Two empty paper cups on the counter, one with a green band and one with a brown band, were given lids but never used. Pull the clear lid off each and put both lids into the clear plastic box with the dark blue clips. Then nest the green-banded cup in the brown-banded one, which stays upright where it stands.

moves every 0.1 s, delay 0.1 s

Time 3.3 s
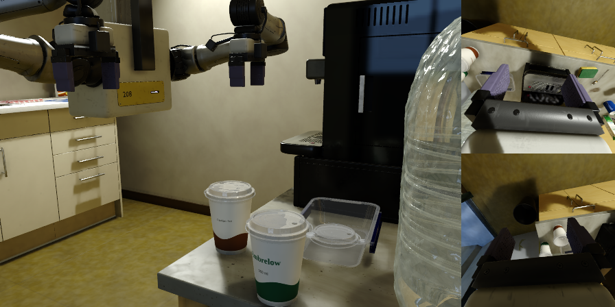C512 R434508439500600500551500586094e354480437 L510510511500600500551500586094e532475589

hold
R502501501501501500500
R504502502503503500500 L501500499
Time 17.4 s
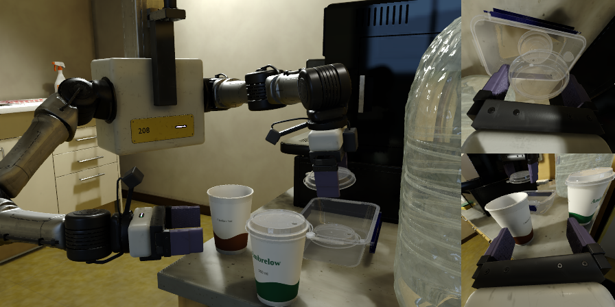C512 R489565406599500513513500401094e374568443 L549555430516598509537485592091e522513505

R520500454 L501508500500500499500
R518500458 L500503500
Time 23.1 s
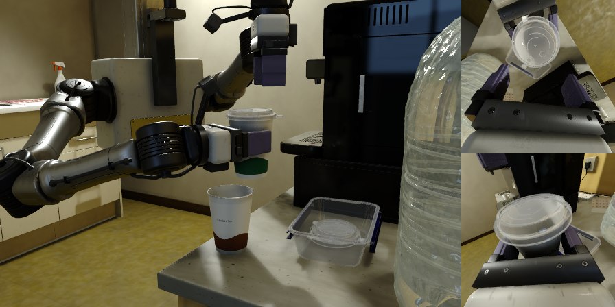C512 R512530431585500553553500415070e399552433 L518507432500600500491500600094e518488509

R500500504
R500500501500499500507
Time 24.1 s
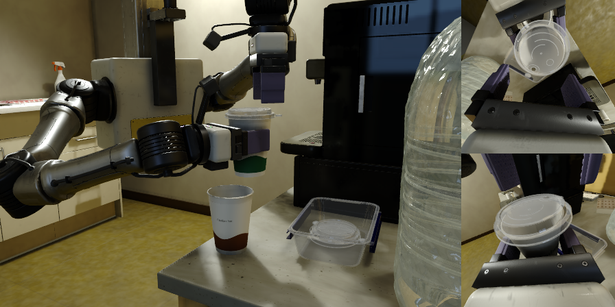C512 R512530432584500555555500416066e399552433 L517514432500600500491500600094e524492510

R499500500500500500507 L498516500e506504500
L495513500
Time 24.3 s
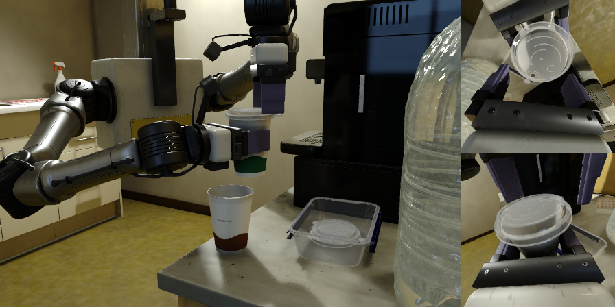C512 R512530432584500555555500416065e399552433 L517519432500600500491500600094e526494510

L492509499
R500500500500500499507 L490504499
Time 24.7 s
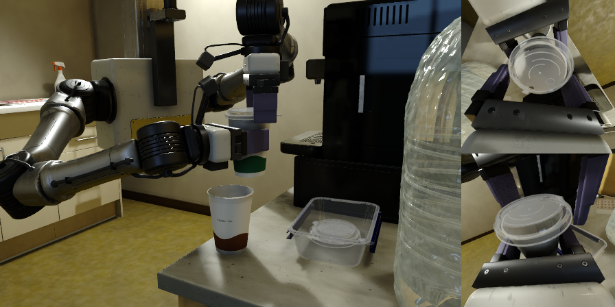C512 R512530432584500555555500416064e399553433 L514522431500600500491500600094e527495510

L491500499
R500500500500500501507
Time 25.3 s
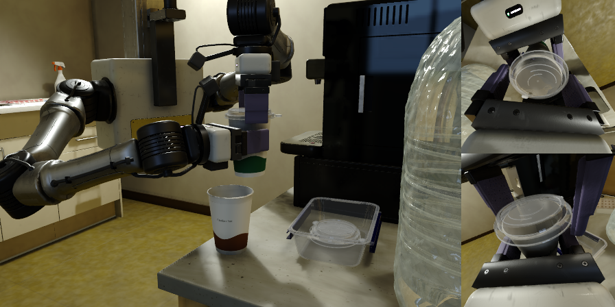C512 R512530432584500555555500416063e399552433 L510522431500600500491500600094e525495509

hold
R500500500500500499507 L500500500500500501490
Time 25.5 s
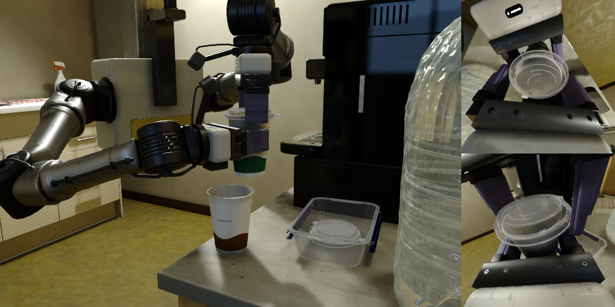C512 R512530432584500555555500416063e399552433 L510522431500600500491500600092e525495509

L500500500500500500490
L501500500500500500490
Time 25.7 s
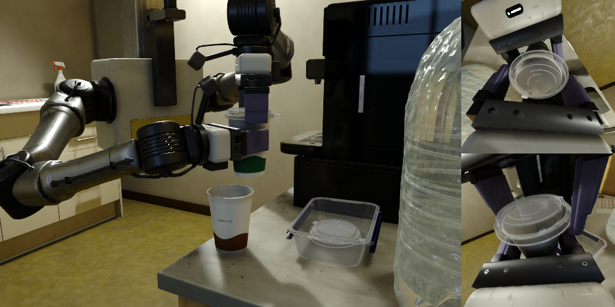C512 R512530432584500554554500416063e399553433 L510522431500600500490500600092e525495509

L500500500498500500500
R500500500 L500499500495500500500
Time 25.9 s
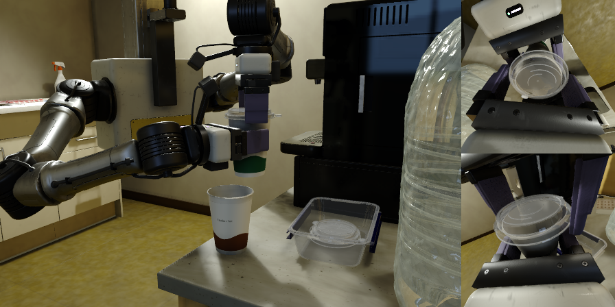C512 R512530432584499554554500416063e399553433 L510522431500600500491500600092e525495509

L500498499494501500500
R501500500501500501500 L501498499494501499500
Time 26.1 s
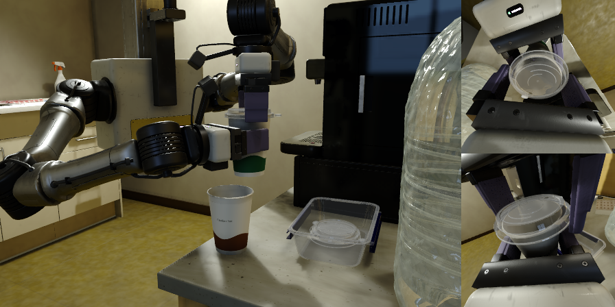C512 R512530432584499554554499416063e399553433 L510522431500600495490504599092e527495510

L500498499494500499500
L500497499495500499500
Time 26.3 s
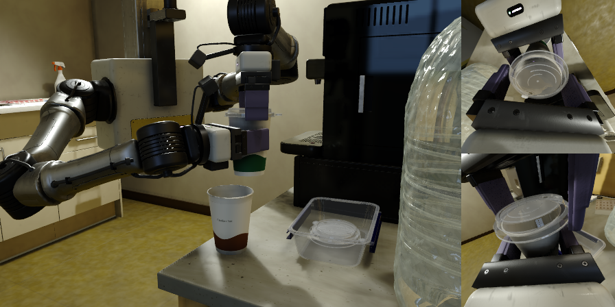C512 R512530432584499554554499416063e399553433 L511522431500600492491508599092e529495511

R500501501
L500499499498500499500
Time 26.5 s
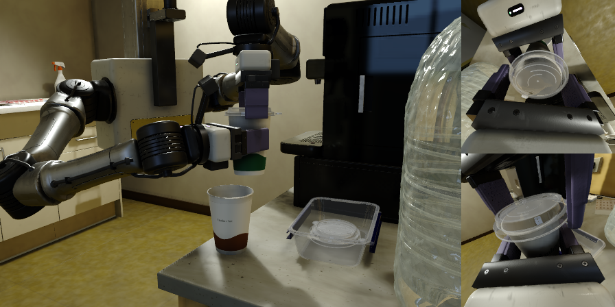C512 R512530432584499554554500416062e399553433 L511522431500599489491510599092e531495512

L500499499
hold
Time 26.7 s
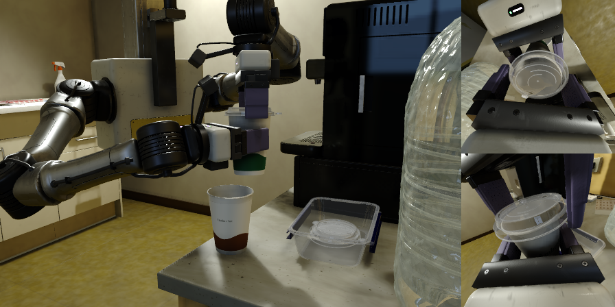C512 R512530432584499554554499416062e399553433 L510522431500599489490511599092e531495512

hold
R500502502502499501500
R500502503504499501500
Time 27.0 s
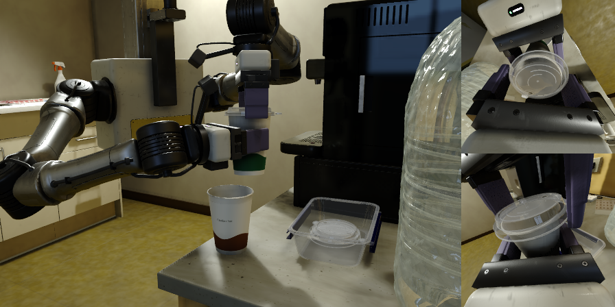C512 R512530432584499554554500416063e399553433 L510522431500599489490511599092e532495512

R500502503505500501500
R500501502504500501500 L500500500
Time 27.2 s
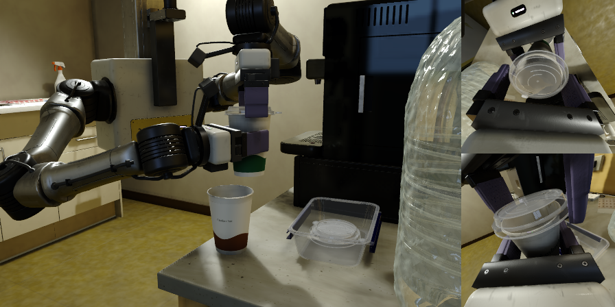C512 R512531432584498555555502416063e399553433 L510521431501599488491512599092e532495513

hold
R500500500
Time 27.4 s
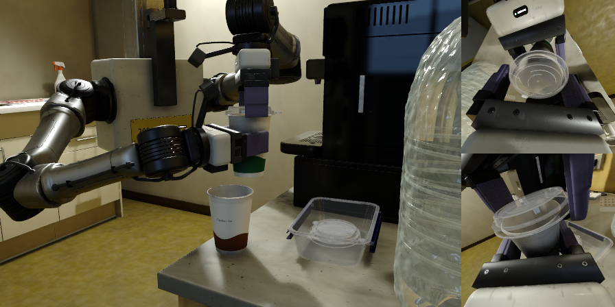C512 R512531433584497555555506416062e399554433 L510521431501599488491512599092e532495513

hold
hold
L500496500502500500500
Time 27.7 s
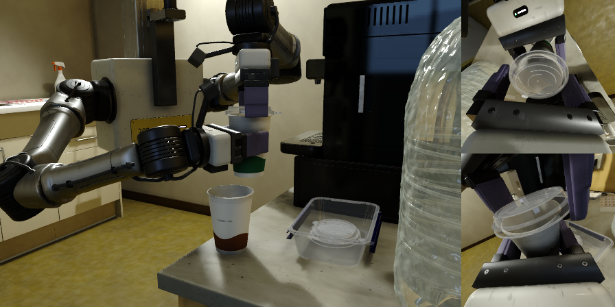C512 R512531433584497555555506416062e399554433 L511521431501599488491512599092e532495513

L500490501504500501500
L500483500506500501500
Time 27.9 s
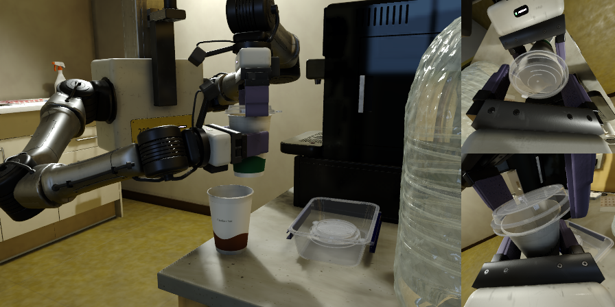C512 R512531433584497555555506416062e399554433 L511520431501599490491510599092e531495512

L500479500507500501500
L499481500507500500500
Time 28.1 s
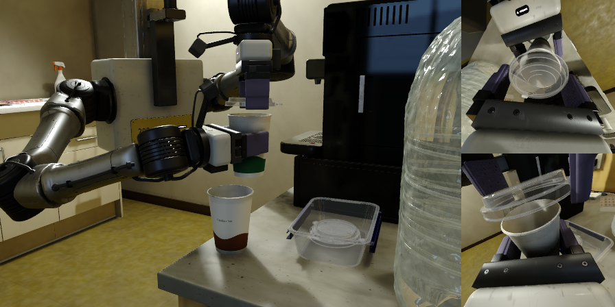C512 R512531433584497555555506416062e399554433 L511516431500600495490505599092e527493511

L500488500505500500500
L500494500
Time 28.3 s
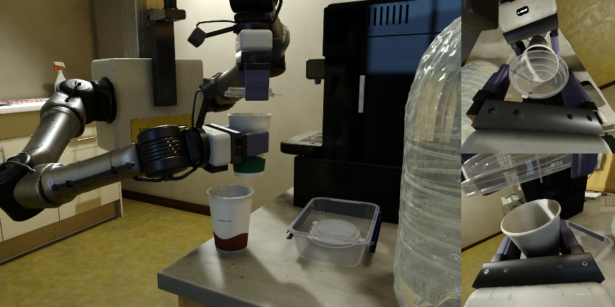C512 R512531433584497555555506416062e399554433 L511513431499600499490501600092e521491509

hold
hold
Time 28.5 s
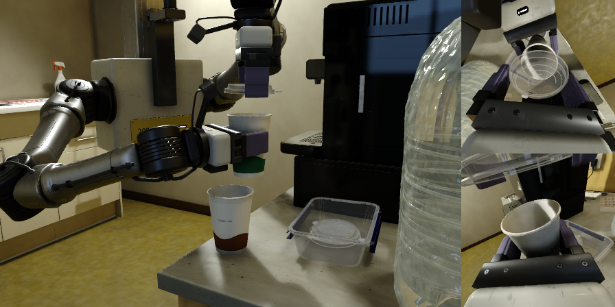C512 R512531433584497555555506416062e399554433 L510511431499600501490499600092e518490508

hold
R501500493500502500500
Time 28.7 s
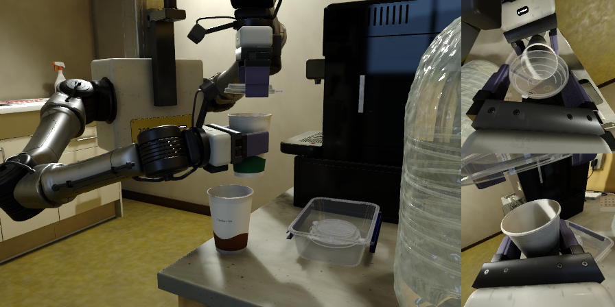C512 R512531433584497555555506416062e399554433 L511511431499600501490499600092e518490508

R503500485500505500500
R506500472499509500500
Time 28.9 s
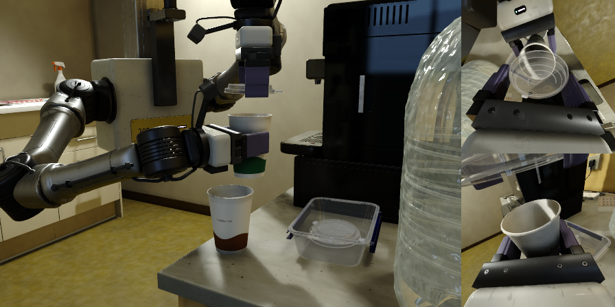C512 R512531431585497553553506415062e399554433 L511511431499600501490499600092e518490508

R508501460498512501500e505491497 L501500500
R509501452498514501500e508488496 L507501500501502500500
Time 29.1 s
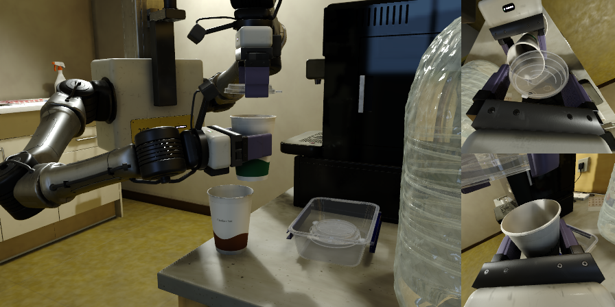C512 R514531424589498546546505412062e399553433 L511511431499600501490499600092e518490508

R509501448498515501500 L516503499501504499500
R510502448497516501500 L529507499502506498500
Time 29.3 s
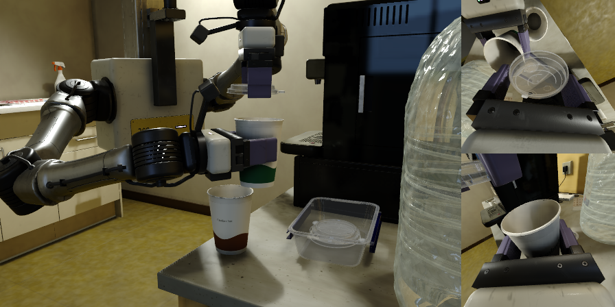C512 R516531413593499537537504407062e401551432 L513512431499600501493499600092e518490508

R510505450497516501500 L540513498503509497500
R508517458498513501500 L542524497503512496500
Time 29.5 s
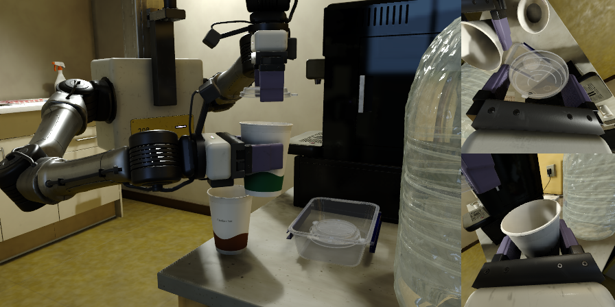C512 R518532402597501526526502403062e404549432 L520514431501600503498497600092e518491508

R505530468499510500500 L536534496503513495500
R502542483 L528544496504512495500
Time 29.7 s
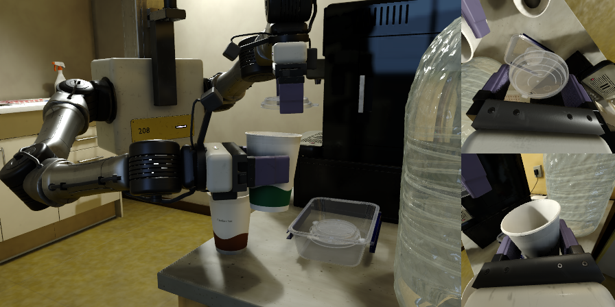C512 R520536393599501517517501401062e408548432 L529520430504600505507495600092e517493507

R500548495 L521549497504512496500
R499547500e505520509 L521550497503512496500
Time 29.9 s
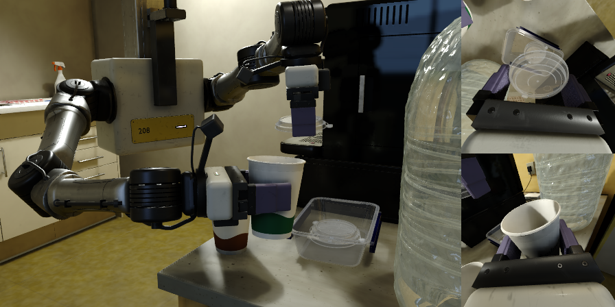C512 R520546391599501514514501401062e411552434 L534530429508599508516491598092e517498505

R500540500 L524547499502511496500
R501529500 L526543500503511497500
